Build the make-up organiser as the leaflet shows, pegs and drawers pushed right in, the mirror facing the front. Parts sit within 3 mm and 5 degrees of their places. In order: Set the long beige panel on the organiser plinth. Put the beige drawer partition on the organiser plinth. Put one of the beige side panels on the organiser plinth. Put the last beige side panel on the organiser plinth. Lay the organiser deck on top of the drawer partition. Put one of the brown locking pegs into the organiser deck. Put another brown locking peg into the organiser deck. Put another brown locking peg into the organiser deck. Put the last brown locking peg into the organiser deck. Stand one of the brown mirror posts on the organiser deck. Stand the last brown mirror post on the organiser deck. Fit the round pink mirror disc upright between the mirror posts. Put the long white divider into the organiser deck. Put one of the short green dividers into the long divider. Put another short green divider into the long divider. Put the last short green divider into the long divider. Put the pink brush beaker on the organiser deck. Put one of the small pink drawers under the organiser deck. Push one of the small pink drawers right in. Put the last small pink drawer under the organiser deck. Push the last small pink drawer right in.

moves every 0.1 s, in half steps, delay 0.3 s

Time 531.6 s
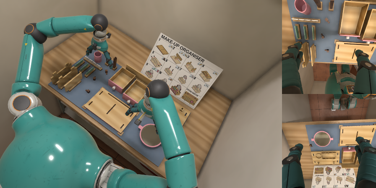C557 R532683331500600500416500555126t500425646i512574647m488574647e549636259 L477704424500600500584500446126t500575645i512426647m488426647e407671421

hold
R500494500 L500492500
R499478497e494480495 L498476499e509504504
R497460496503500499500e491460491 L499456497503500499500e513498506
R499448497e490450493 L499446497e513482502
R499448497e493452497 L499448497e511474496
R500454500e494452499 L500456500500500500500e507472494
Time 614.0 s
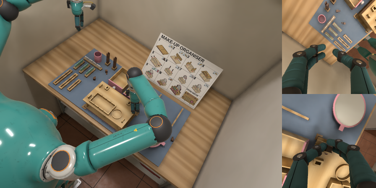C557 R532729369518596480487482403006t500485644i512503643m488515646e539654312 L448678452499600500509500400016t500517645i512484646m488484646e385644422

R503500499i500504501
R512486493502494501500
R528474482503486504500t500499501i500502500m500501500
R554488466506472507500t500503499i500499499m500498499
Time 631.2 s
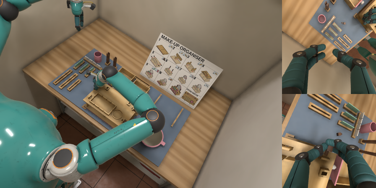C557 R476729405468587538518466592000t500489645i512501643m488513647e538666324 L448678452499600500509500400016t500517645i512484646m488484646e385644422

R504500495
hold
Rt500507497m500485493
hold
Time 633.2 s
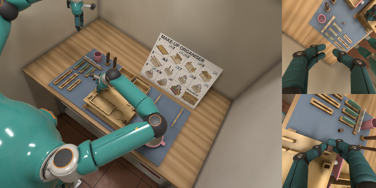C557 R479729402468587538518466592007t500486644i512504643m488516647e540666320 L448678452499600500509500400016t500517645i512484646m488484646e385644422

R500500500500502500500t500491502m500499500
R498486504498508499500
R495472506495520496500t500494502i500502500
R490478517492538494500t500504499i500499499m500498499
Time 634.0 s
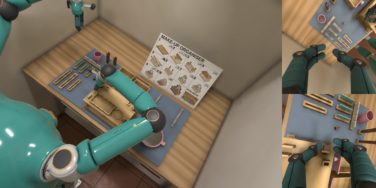C557 R478725405479589539536470588024t500477645i512517646m488518646e537662323 L448678452499600500509500400016t500517645i512484646m488484646e385644422

R486510529483566499500
R485512528481566502500t500500501
R485510528483568503500
R486512529484568506500
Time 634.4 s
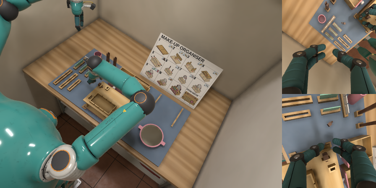C557 R476727411500594533574477564019t500480644i512517646m488517646e526656336 L448678452499600500509500400016t500517645i512484646m488484646e385644422

R486510529485566508500
R486510529487566509500
R486512529489566510500
R488512530490566513500
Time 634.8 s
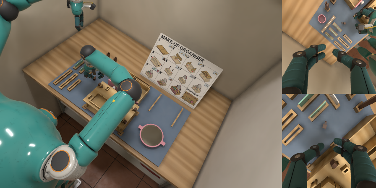C557 R473730417509598517597487522021t500480645i512519646m488518646e514657348 L448678452499600500509500400016t500517645i512484646m488484646e385644422

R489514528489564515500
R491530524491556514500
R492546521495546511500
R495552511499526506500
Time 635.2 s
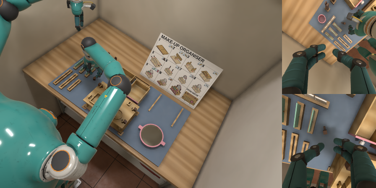C557 R470732423505600504597496474021t500480645i512519646m488518646e504662356 L448678452499600500509500400016t500517645i512484646m488484646e385644422

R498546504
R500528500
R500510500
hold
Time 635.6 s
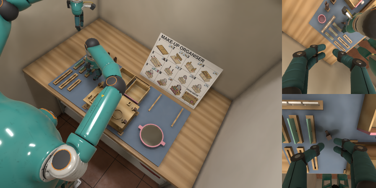C557 R468741426499600500586501449021t500480645i512519646m488518646e500669360 L448678452499600500509500400016t500517645i512484646m488484646e385644422

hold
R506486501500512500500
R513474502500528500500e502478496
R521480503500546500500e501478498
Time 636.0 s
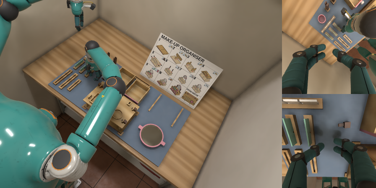C557 R468744426499600500586501449021t500480645i512519646m488518646e500671360 L448678452499600500509500400016t500517645i512484646m488484646e385644422

R527496504500560500500e503488499
R531502506500570500500e508498497
R532500506500572500500
R531502504500572500500
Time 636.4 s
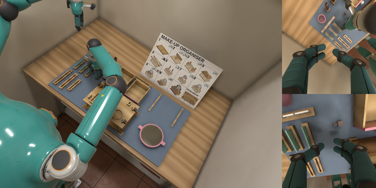C557 R471740426499600500571501429021t500480645i512519646m488518646e500668359 L448678452499600500509500400016t500517645i512484646m488484646e385644422

R531502504500570500500
R531502506500568500500
R529504505500566500500
R521514503500548500500
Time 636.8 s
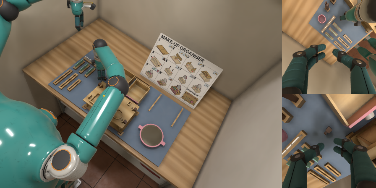C557 R478741427499600501525501403021t500480645i512519646m488518646e502668358 L448678452499600500509500400016t500517645i512484646m488484646e385644422

R513520502500528500500
R506516501501514498500
hold
R499500502500500500500
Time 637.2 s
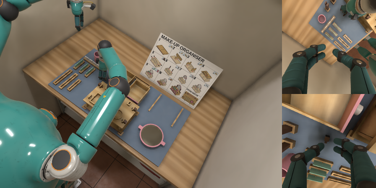C557 R484743428499600501484501401021t500480645i512519646m488518646e504668358 L448678452499600500509500400016t500517645i512484646m488484646e385644422

hold
hold
R501476498500492500500
R501454498499482502500
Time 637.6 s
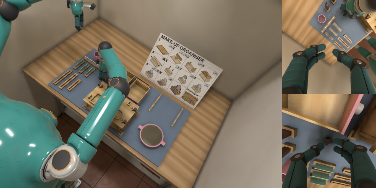C557 R484744429499600501480501402021t500480645i512519646m488518646e504669358 L448678452499600500509500400016t500517645i512484646m488484646e385644422

R502460501498462504500
R502482501497442505500
R502494501496432505500
R504498502496430505500
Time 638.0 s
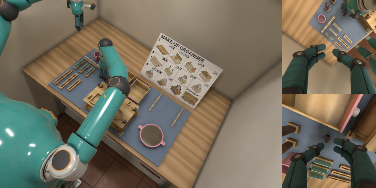C557 R484738428498600501489501401021t500480645i512519646m488518646e504667357 L448678452499600500509500400016t500517645i512484646m488484646e385644422

R502502501495430506500
R502502501494430504500
R502500501494430504500
R502500501494430504500
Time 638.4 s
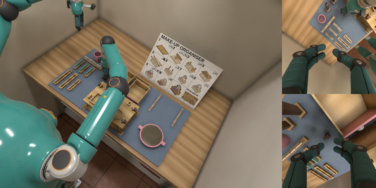C557 R485736428495600496539498408021t500480645i512519646m488518646e503669358 L448678452499600500509500400016t500517645i512484646m488484646e385644422

R502502501493430501500
R502502501494428499500
R502500501494428499500
R502500501493430497500
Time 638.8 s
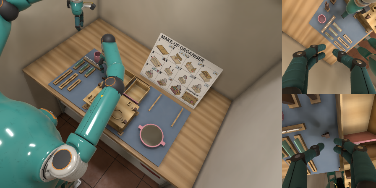C557 R485737428496599489579497439021t500480645i512519646m488518646e498672361 L448678452499600500509500400016t500517645i512484646m488484646e385644422

R500500500493430497500
R500500500493430497500
R500500500494430495500
R500502500494430495500
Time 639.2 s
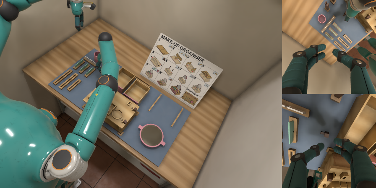C557 R486737428505599485599493488021t500480645i512519646m488518646e492674363 L448678452499600500509500400016t500517645i512484646m488484646e385644422

R500506500496432494500
R500514500498438495500
R501528498497460496500
R500538500
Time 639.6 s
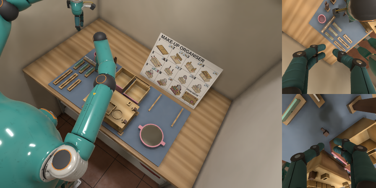C557 R486737428516598486591491539021t500480645i512519646m488518646e490674364 L448678452499600500509500400016t500517645i512484646m488484646e385644422

R497528501500498500500
R500510500
hold
hold
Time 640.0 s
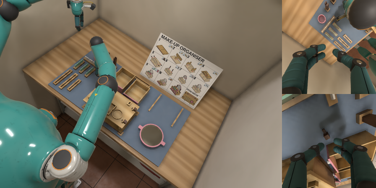C557 R486743428522597489579489560021t500480645i512519646m488518646e492675363 L448678452499600500509500400016t500517645i512484646m488484646e385644422

R498514499498500499500
R498526499496500498500
R498530499
R499526497
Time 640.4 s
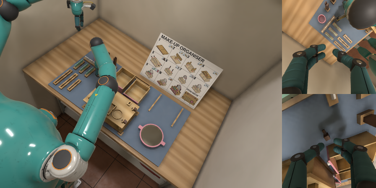C557 R486744428522597489579489560021t500480645i512519646m488518646e492676363 L448678452499600500509500400016t500517645i512484646m488484646e385644422

R499516497
R500506500
hold
Rt500504500i500497500m500497500
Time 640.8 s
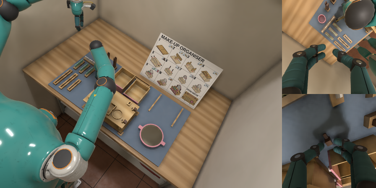C557 R486750428523597488579489561021t500480645i512519646m488518646e490679364 L448678452499600500509500400016t500517645i512484646m488484646e385644422

Rt500505500i500496500m500496500
hold
Rt500505500i500496500m500496500
Rt500505500i500496500m500496500
Ri500496500m500496500
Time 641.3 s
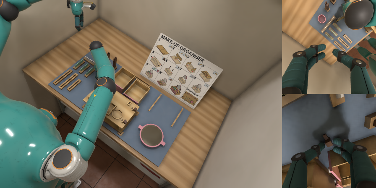C557 R486750428523597488579489560017t500483645i512517646m488517646e490680364 L448678452499600500509500400016t500517645i512484646m488484646e385644422

Rt500505500i500496500m500496500
Rt500499500i500501500m500496500
Ri500501500m500496501
Rm500496500
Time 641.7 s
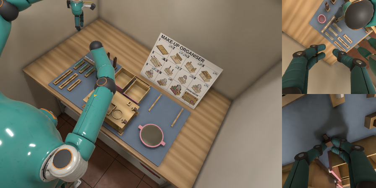C557 R486750428523597488579489560008t500487646i512514647m488512646e490680364 L448678452499600500509500400016t500517645i512484646m488484646e385644422

Rm500495500
Rt500504499i500497499m500498499
Rt500509497i500493498m500496498
Rt500513494i500490496m500494496
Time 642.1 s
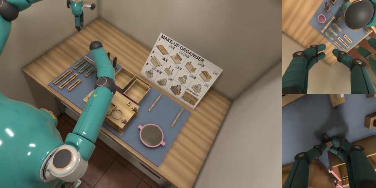C557 R486750428523597488579489560008t500487646i512515647m488508647e490680364 L448678452499600500509500400016t500517645i512484646m488484646e385644422

R499498497t500511495i500489496m500494497e500492500
R491492487i500488496e512480494
R482482474t500508497
R476482462
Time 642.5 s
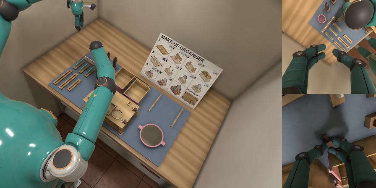C557 R486750428523597488579489560001t500490645i512514647m488504645e490680364 L448678452499600500509500400016t500517645i512484646m488484646e385644422

R475486459
R483492474
hold
hold
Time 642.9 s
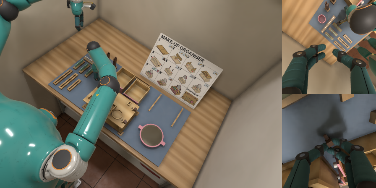C557 R482747423523597488579489561000t500491644i512514647m488501644e495674362 L448678452499600500509500400016t500517645i512484646m488484646e385644422

hold
R500474500
R500444500500502500500
R501416498500510500500i500487495
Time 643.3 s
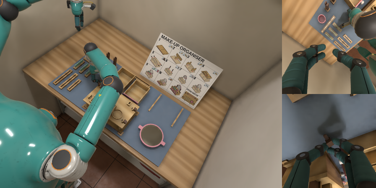C557 R480746420523597488579489560000t500491644i512514647m488501644e497672361 L448678452499600500509500400016t500517645i512484646m488484646e385644422

R498408495500522500500
R493428488501544498500
R489460481501562498500
R490482480502572496500
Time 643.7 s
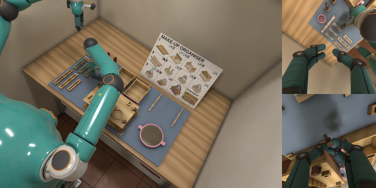C557 R480736419522597487581489558000t500491644i512514647m488501644e497667360 L448678452499600500509500400016t500517645i512484646m488484646e385644422

R490490480502574496500
R489492477502572496500e508486493
R487492476502572496500
R487492476502574496500
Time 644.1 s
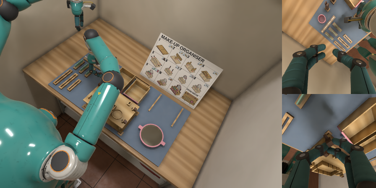C557 R478725416517597480597488521000t500491644i512514647m488501644e497662359 L448678452499600500509500400016t500517645i512484646m488484646e385644422

R489494477500574496500
R489492477500572496500
R489492477500572496500
R489492477499574497500
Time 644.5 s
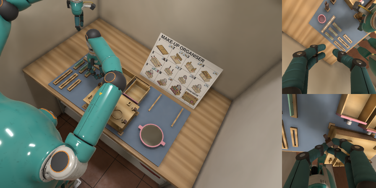C557 R475723411507597475593485467000t500491644i512514647m488501644e500659357 L448678452499600500509500400016t500517645i512484646m488484646e385644422

R489494477499574497500e526478477
R489494477499572497500
R487492476499572497500
R490492475496572498500
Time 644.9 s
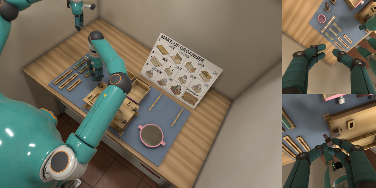C557 R472722406495596474562483424000t500491644i512514647m488501644e505656353 L448678452499600500509500400016t500517645i512484646m488484646e385644422

R490492475496572498500i500486494
R489494477496574498500
R487492476496574498500e520464463
R488492474496572498500e516460461
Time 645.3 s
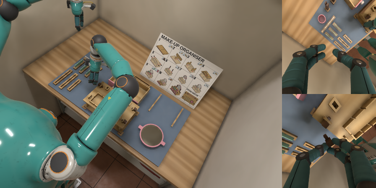C557 R470720401484596479514481403000t500491644i512514647m488501644e511651348 L448678452499600500509500400016t500517645i512484646m488484646e385644422

R488492474496572498500e513462462
R488492474497572501500e513462459
R488496474497572501500
R489514477497566501500
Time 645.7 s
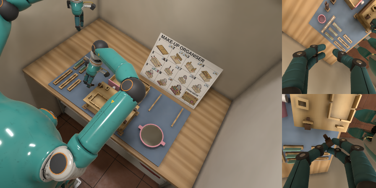C557 R467719396476596487462478410000t500491645i512514647m488501644e516644340 L448678452499600500509500400016t500517645i512484646m488484646e385644422

R491532482497554501500
R494546488497532501500
R497548496
R500532500
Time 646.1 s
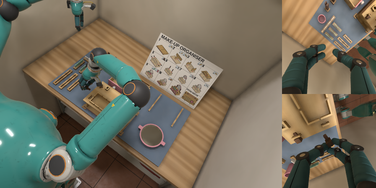C557 R464719391472596500422477442000t500491645i512514647m488501644e517636332 L448678452499600500509500400016t500517645i512484646m488484646e385644422

R500512500
hold
hold
R502506496503502499500
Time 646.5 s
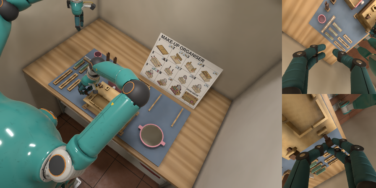C557 R463728390471596502415476454000t500491645i512514647m488501644e517637334 L448678452499600500509500400016t500517645i512484646m488484646e385644422

R504510495505502498500
R507508494
R509504495t500507497i500486494
R509500495
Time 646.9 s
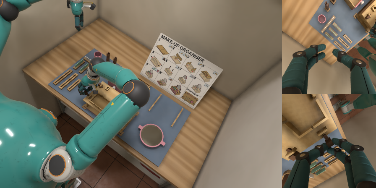C557 R463728389471596503415476454000t500491645i512514647m488501644e517637333 L448678452499600500509500400016t500517645i512484646m488484646e385644422

R507500494
hold
R503500499
hold
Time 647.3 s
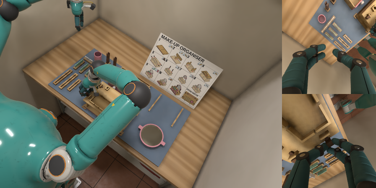C557 R465729388472596505414477454000t500491645i512514647m488501644e518637332 L448678452499600500509500400016t500517645i512484646m488484646e385644422

hold
R504500497
R509500495
R512502494
